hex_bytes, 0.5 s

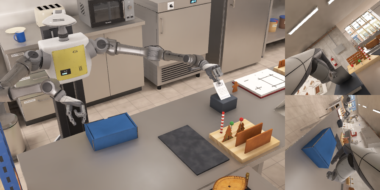R -366 911 1320, 17 82 -54, 95 1 32, 14, tips 15 29 134, 16 72 136, 7 47 80, -11 44 71. L 422 904 1682, 38 67 -64, -35 74 57, 0, tips 17 -44 133, 18 -55 135, 7 -47 72, -11 -44 64. Base. Camera 1897, -2 50 86, 100 4 0

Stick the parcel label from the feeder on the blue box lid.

8008027FE800800800DB78008008008008008008008008008008008008046996D6800800800FEE7FE7F37FC8008008008007F27DD7FF7EA7E2800800800
